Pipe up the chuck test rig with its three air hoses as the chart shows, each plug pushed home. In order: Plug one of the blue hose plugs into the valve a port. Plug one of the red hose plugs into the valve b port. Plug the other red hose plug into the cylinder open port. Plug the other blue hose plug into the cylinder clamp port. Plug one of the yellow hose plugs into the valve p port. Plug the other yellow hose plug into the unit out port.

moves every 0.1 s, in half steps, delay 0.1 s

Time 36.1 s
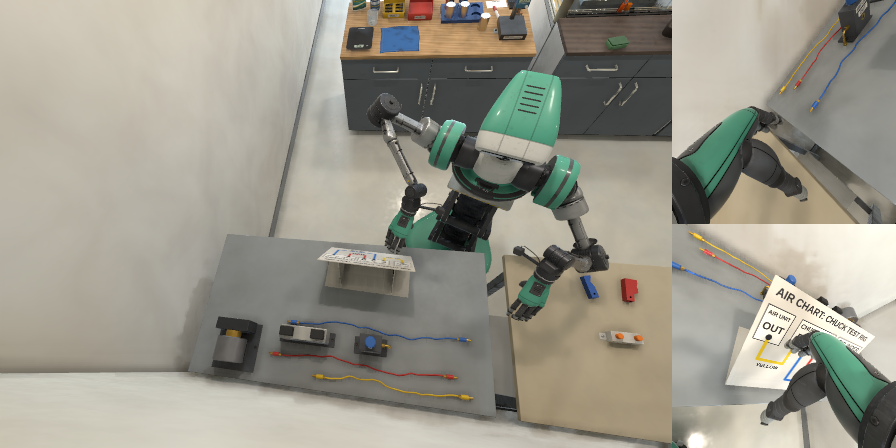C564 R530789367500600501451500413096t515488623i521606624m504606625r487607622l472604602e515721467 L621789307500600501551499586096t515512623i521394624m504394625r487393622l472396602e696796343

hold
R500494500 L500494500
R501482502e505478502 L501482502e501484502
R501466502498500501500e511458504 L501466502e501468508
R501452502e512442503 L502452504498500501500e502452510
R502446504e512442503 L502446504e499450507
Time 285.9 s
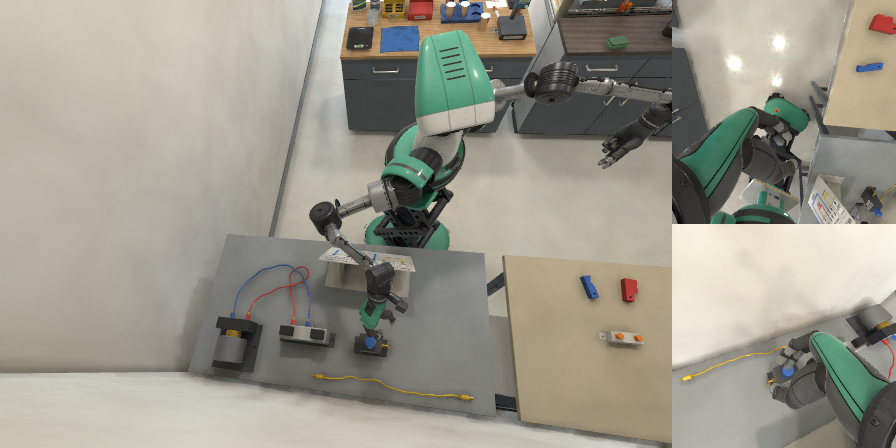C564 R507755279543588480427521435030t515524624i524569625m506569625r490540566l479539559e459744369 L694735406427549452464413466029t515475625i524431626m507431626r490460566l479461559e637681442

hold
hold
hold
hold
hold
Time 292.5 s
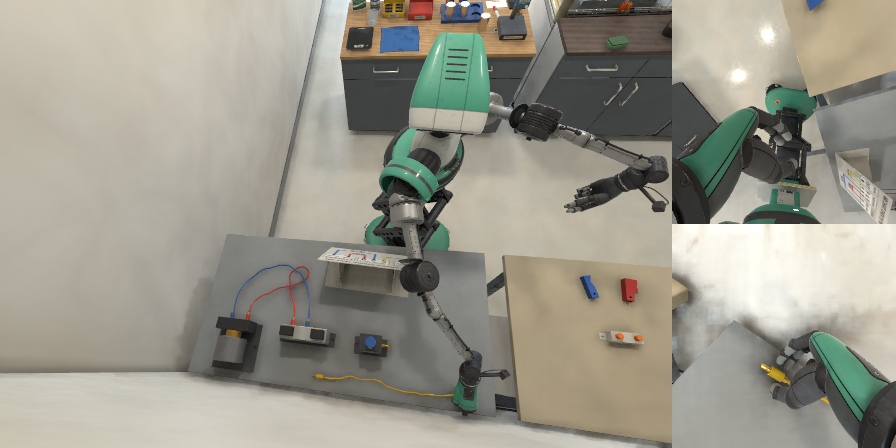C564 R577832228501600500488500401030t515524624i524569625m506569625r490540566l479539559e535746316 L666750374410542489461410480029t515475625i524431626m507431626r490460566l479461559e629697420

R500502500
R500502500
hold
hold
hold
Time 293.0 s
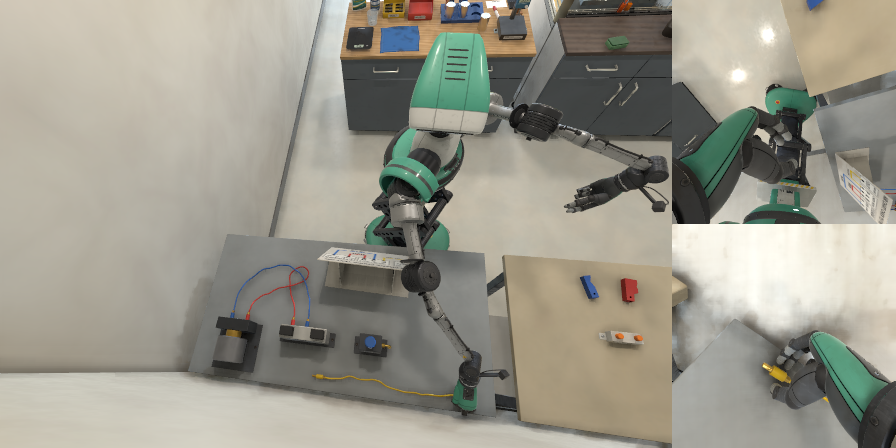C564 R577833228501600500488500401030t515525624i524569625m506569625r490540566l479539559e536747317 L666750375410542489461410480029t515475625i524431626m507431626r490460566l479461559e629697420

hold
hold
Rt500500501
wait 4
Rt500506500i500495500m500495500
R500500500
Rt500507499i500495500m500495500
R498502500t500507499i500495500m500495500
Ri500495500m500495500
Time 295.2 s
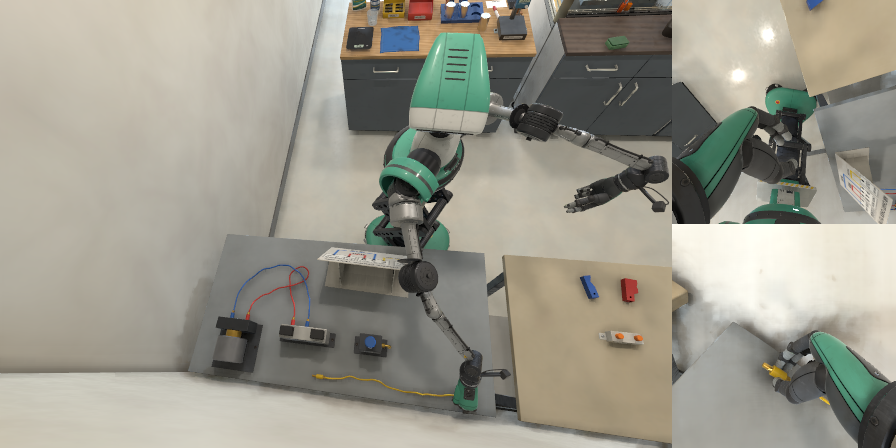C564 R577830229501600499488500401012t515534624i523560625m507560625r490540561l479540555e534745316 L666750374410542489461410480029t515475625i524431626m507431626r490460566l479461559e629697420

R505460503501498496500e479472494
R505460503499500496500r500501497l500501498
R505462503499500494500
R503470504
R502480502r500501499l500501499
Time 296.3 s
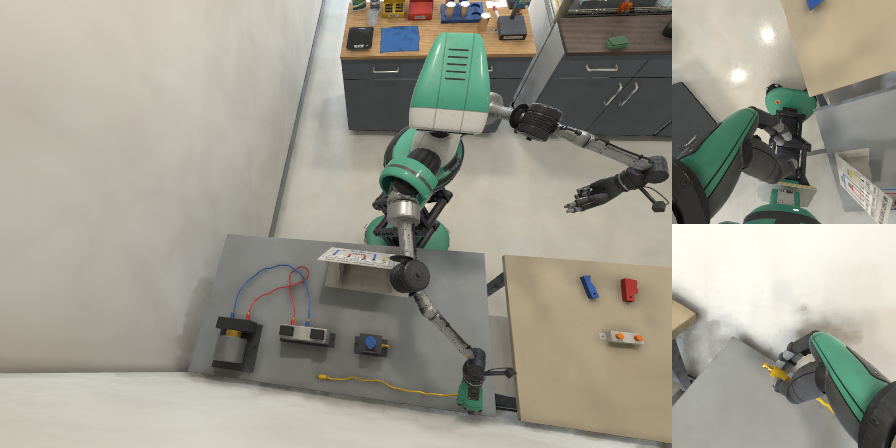C564 R579818229505600499489500401012t515534624i523560625m507560625r490542556l478542551e526738315 L666750374410542489461410480029t515475625i524431626m507431626r490460566l479461559e629697420

R513454504499502494500t502523491i498488496m499489495
R519432507499502492500m499489495
R524418508500504488500
R526408512500504486500t503523491
R529406513498502488500e478468502
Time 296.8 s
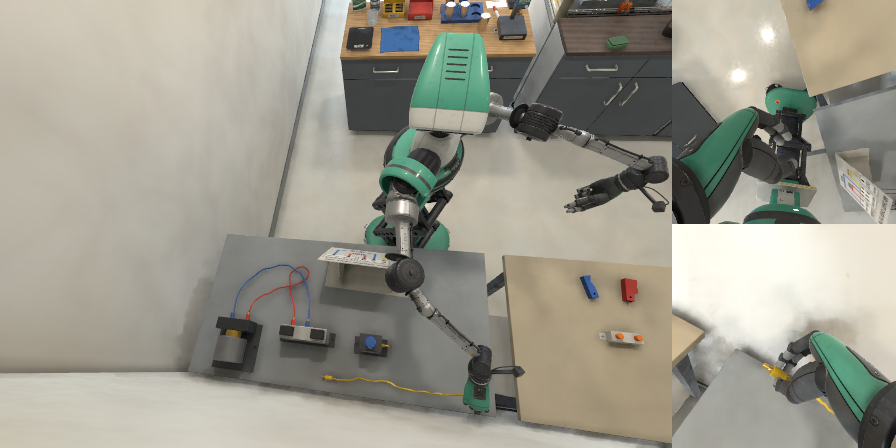C564 R583805230512599498487500401010t515535624i523560625m506560625r489543556l478542551e522733314 L666750374410542489461410480029t515475625i524431626m507431626r490460566l479461559e629697420

R533406514498502488500e484468503
R536408518500502488500
R539410524500502488500
R539412526498502490500
R542414529498502490500
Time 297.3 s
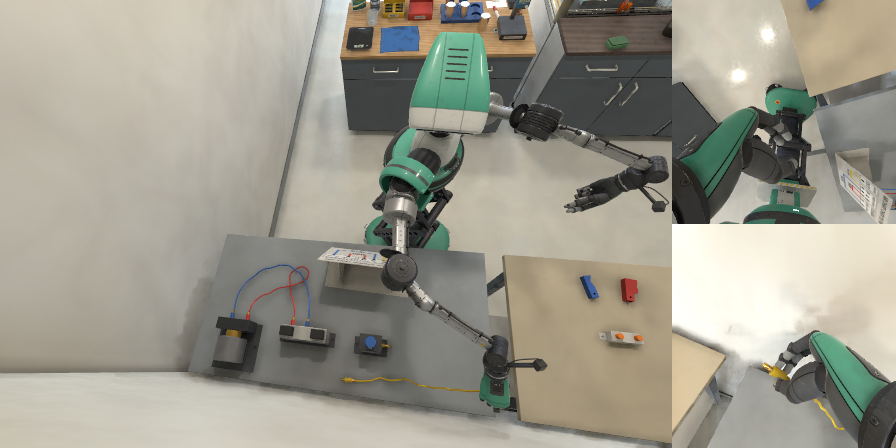C564 R592780235523597496484500401010t515535624i523560625m506560625r489543556l478542551e517726315 L666750374410542489461410480029t515475625i524431626m507431626r490460566l479461559e629697420

R544416533498500490500
R545418537498500490500
R546420539498500490500e509474503
R548420540498500490500
R548422542498500490500
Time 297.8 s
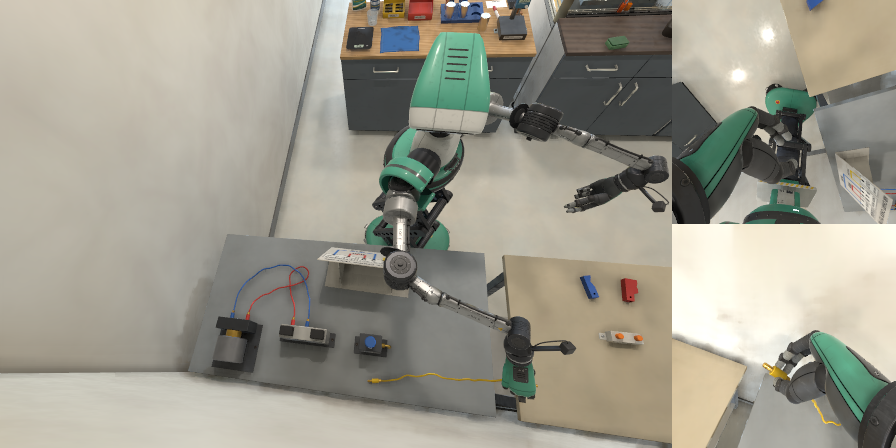C564 R603758243532595493483499401010t515535624i523560625m506560625r489543556l478542551e519721315 L666750374410542489461410480029t515475625i524431626m507431626r490460566l479461559e629697420

R547424546500502490500
R548426550500502490500
R544430555500502490500
R539436558500504490500e515472505
R526450556503506491500e511476504
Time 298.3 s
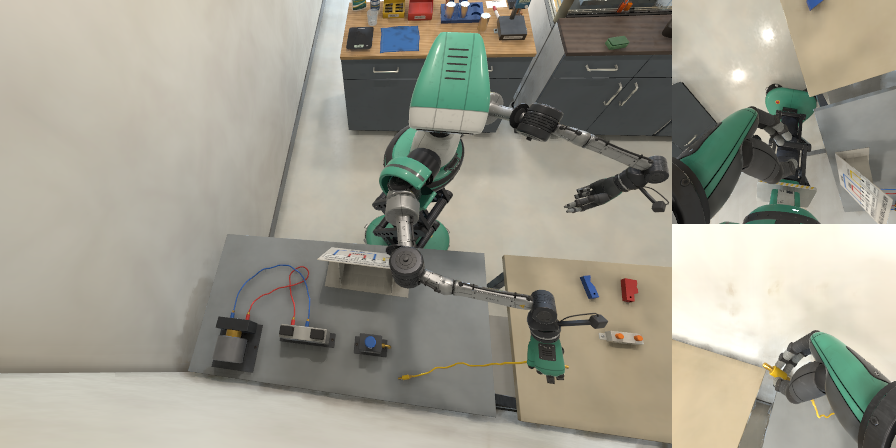C564 R616738256540591492482500402010t515535624i523560625m506560625r489543556l478542551e524715315 L666750374410542489461410480029t515475625i524431626m507431626r490460566l479461559e629697420

R517464550503506493500
R508480531503504495500
hold
hold
hold
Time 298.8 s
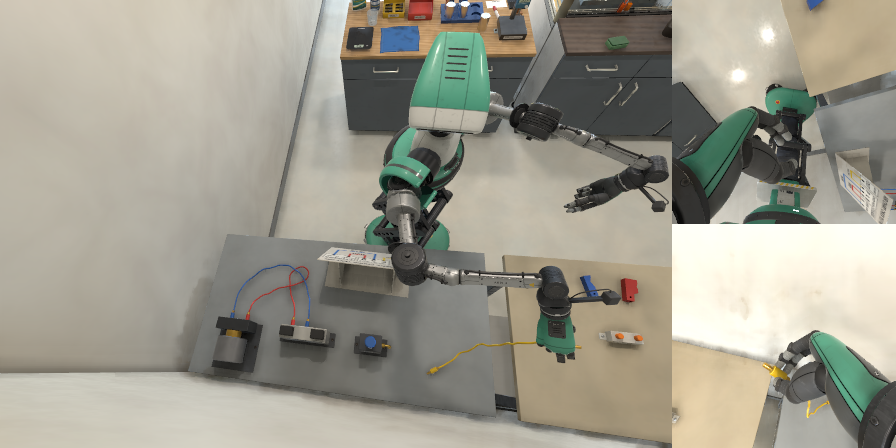C564 R620730266545589492478502403010t515535624i523560625m506560625r489543556l478542551e525712316 L666750375410542489461410480029t515475625i524431626m507431626r490460566l479461559e629697420

R500498500
hold
R500496502
hold
hold
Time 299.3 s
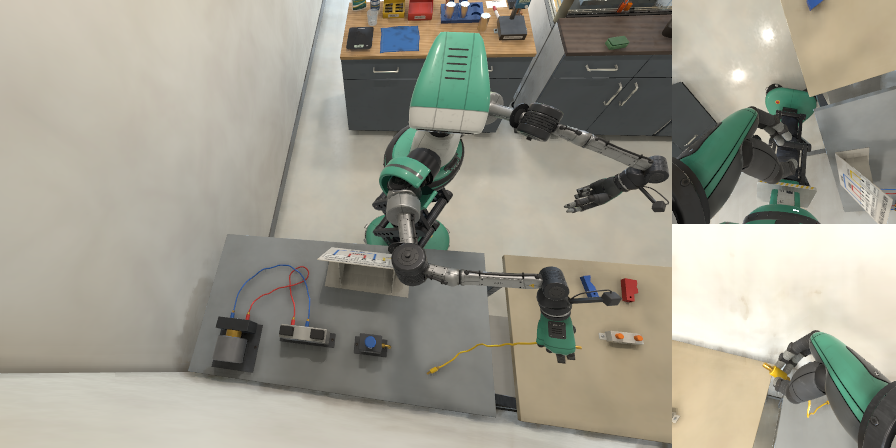C564 R621730266545589492478502403010t515535624i523560625m506560625r489543556l478542551e525712316 L666750375410542489461410480029t515475625i524431626m507431626r490460566l479461559e629697420

hold
hold
hold
hold
hold
hold
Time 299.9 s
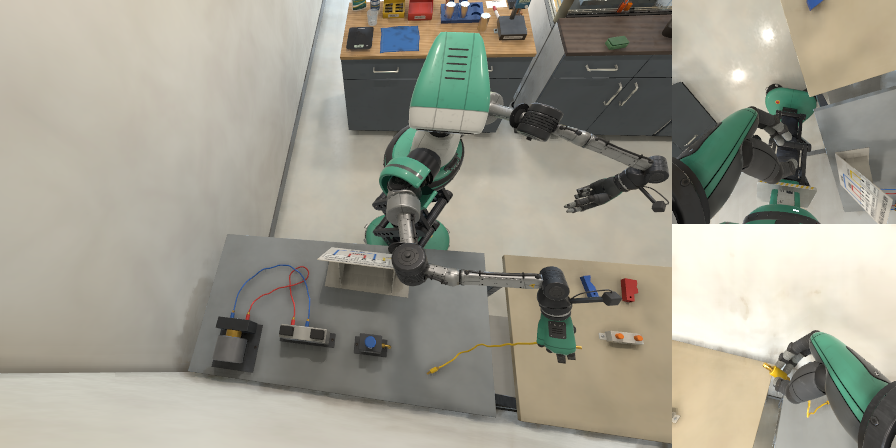C564 R621730266545589492478502403010t515535624i523560625m506560625r489543556l478542551e525712316 L666750374410542489461410480029t515475625i524431626m507431626r490460566l479461559e629697420

R492504524504506497500
R482512546506514497500
R461528552509520496500t502523491i499488495m500490496
R443544547511522496500
R429556537511522496500
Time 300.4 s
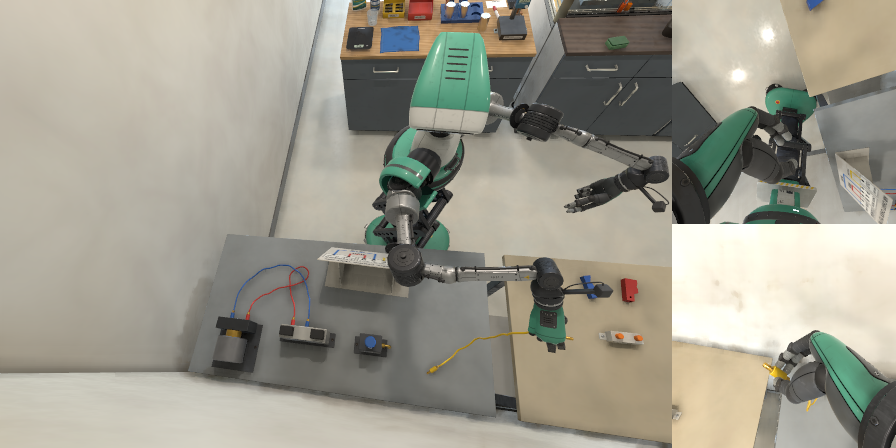C564 R617733273546588491470506405010t515535624i523560625m506560625r489543556l478542551e521713316 L666750374410542489461410480029t515475625i524431626m507431626r490460566l479461559e629697420

R426560531510522498500
R425562526508522501500
R425562522506522501500
R424560520507524503500m499488495
R424560518505524505500
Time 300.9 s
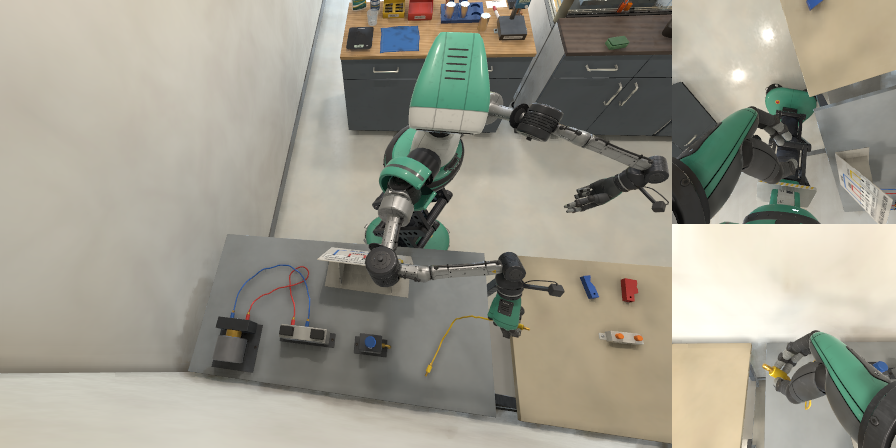C564 R598748281546588488452513414010t514535624i524559625m507560625r489543556l478542551e505721318 L666750374410542489461410480029t515475625i524431626m507431626r490460566l479461559e629697420

R422558516503524508500
R419556514501524508500
R421554512502526510500
R419550511500528514500
R419546511499530516500
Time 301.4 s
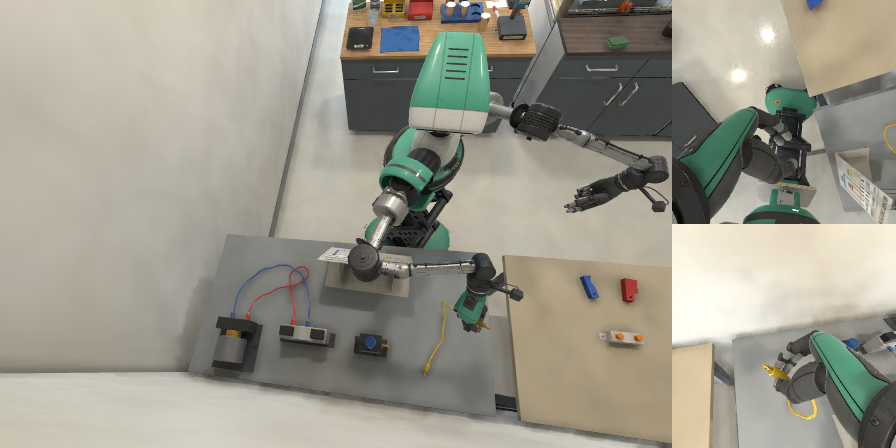C564 R577763284538590480433512427010t514535624i524559625m507560625r489543556l478542551e493727323 L666750374410542489461410480029t515475625i524431626m507431626r490460566l479461559e629697420

R417544511499530518500
R416542509500530520500t504523491i498490496
R418538509500530520500e480512516
R432528506501526516500e486512513
R450520505502520514500
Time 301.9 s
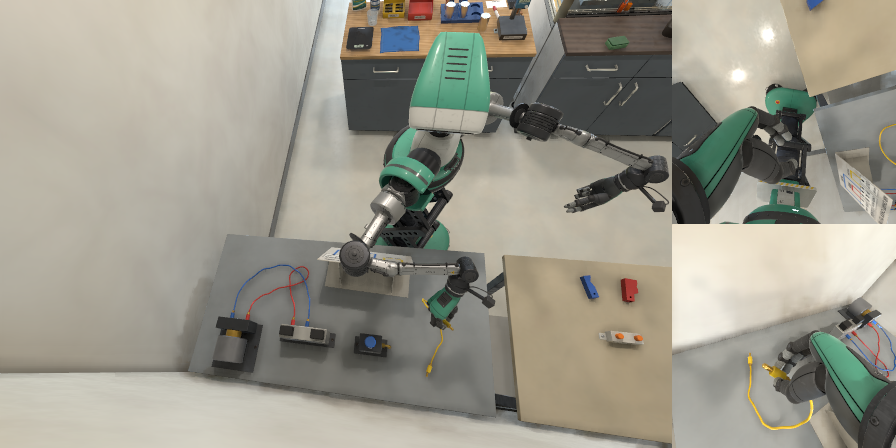C564 R554775287516594472415499448010t515535624i524559625m507560625r489543556l478542551e485730328 L666750375410542489461410480029t515475625i524431626m507431626r490460566l479461559e629697420

R458514503502516512500
R460514503502516510500e493484505 Le500498500
R452516505502518512500e491472508 Le502498500
R442520506504520513500e492470510
R434522506504522513500e486474513 Le500500500
